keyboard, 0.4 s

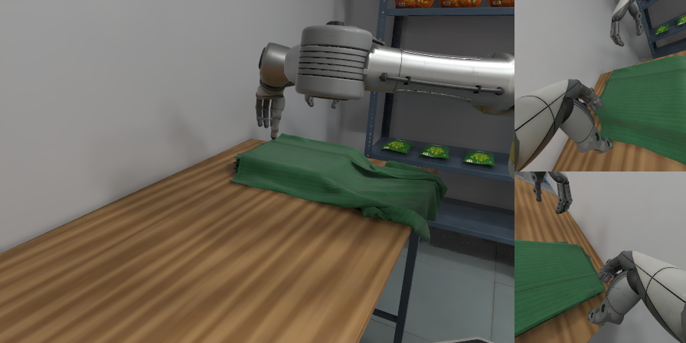R 228 273 1363, -11 99 -1, -99 -11 -8, 64, tips 12 11 134, 25 91 135, 7 92 135, -11 93 131. L 42 281 1064, -2 99 12, 16 12 -98, 64, tips 12 -11 134, 25 -90 135, 7 -92 135, -12 -92 131. Base. Camera 475, 0 36 93, 100 0 0

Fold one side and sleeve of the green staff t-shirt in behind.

R> a36 f16 w8 e7 l1 x7 thumb 1 8 0 index 0 -5 0 middle 0 -4 0 ring 0 -2 0 L> a32 f27 w19 e4 x9 thumb 1 -7 0 index 0 5 0 middle 0 3 0 ring 0 2 0
